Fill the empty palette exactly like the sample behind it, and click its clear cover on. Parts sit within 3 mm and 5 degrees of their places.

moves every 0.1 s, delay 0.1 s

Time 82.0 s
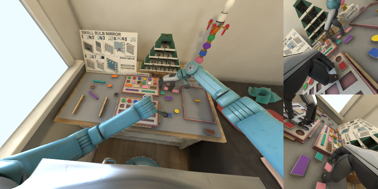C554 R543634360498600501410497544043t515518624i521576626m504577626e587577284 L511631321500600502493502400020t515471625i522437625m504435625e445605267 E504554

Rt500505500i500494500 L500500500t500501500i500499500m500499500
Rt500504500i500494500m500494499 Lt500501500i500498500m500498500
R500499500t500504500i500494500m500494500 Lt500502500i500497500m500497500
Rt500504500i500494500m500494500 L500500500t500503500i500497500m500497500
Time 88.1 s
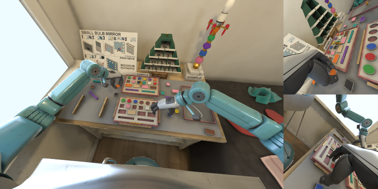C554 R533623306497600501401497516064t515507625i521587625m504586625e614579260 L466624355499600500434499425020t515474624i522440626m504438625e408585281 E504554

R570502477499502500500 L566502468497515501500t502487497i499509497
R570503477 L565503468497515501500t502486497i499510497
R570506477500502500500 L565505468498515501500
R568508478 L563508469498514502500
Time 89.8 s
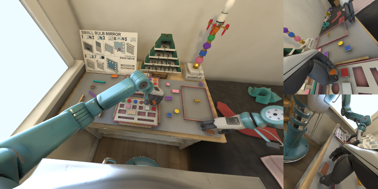C554 R591630286498600500403498525064t515507625i521587625m504586625e637546227 L521630328493600494409491461019t515473625i522440626m504438625e442590287 E504554

R500508500 L502502502
R500504500 L502501502501500499500
L501500500505500495500
L498501498507500491500
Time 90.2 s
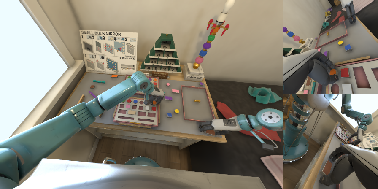C554 R591634286498600500403498526064t515507625i521587625m504586625e637548227 L522631329494600495408492461019t515473625i522440626m504438625e441591286 E504554

R500500500 L497501499505500493500
L499500500502500497500
L500500500
hold
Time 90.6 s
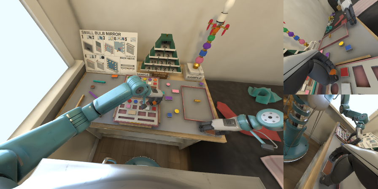C554 R591634286498600500403498526064t515507625i521587625m504586625e637548227 L522631329502600501408502460019t515473625i522440626m504438625e438593284 E504554

Rt500503500i500497500m500497500 Lt501489497i499507497m500503499
Rt500505500i500495500m500495500 Lt500496499i500502499m500501499
Rt500505500i500495500m500495500 Lt500501500i500499500m500499500
Rt500504500i500495500m500495500 Lt500501500i500499500m500499500
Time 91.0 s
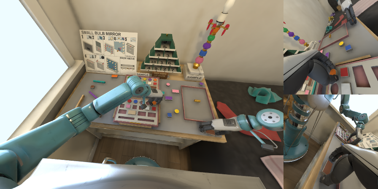C554 R591634286498600500403498526060t515509625i521584625m504584625e637548227 L522631329502600501408502460020t515474625i522439626m504438625e437593284 E504554

Rt500504500i500495500m500495500 Lt500502500i500498500m500498500
Rt500504500i500495500m500495500 Lt500502500i500498500m500497500
Rt500504500i500495500m500495500 L500498500t500505500i500493500m500494500
Rt500504500i500495500m500495500 L500493500t500509500i500486500m500489501
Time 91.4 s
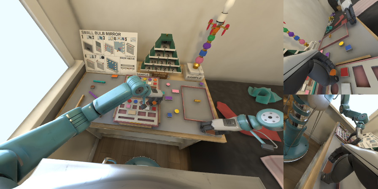C554 R591634286498600500403498526049t515514625i521578625m504578625e637548227 L522631329502600501408502460025t515476625i522437626m504436625e437593284 E504554

Rt500504500i500495500m500495500 L500489500t500507500i499488500m500490501
Rt500499500i500495500m500499500 L497489502500499500500t500503500m500493500
R500499500t500504500i500499500m500499500 L493491506500497500500
R500492500t500509499i500497499m500498499 L482492516500492500500
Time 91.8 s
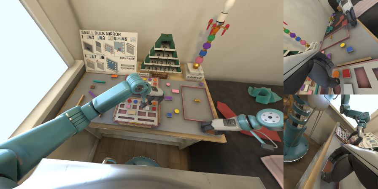C554 R591634286498600500403498526043t515515625i521574625m504574626e637548227 L521627329502600501408502460044t515483625i521424626m504425626e437592285 E504554

R499485501t501516498i500494499m500496499 L471493526500487500500
R497481502t501514498 L459494535500482500500
R491482503500499500500t501514497i500491498m500493498 L452496541500478500500
R479486506499498500500 L449497545500476500500e479493502
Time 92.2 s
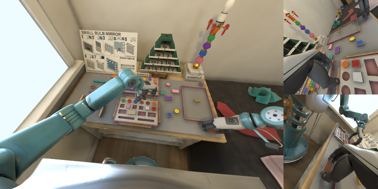C554 R590628287498600501403498526041t515517625i521574625m504574626e637544227 L510624339502600501417502444044t515483625i521424626m504424625e431591285 E504554

R464490511498498500500i499490498 L449499546500476500500e482492504
R450494516498498500500i499492499e492536523 L448499546500476500500
R441497519498497500500 L447500545500476500500
R437498520498496499500 L448501545501476501500
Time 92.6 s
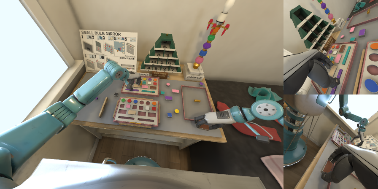C554 R576624291498600498403499523041t516517624i521573625m504573625e636552231 L488623358502600501441502419044t515483625i521424626m504424625e424588286 E504554

R436500520498497499500 L448503545501477501500
R436501521498497500500 L449506545501477500500
R436503521498497500500 L450507544501477500500
R436505520498496499500 L457508538500480500500
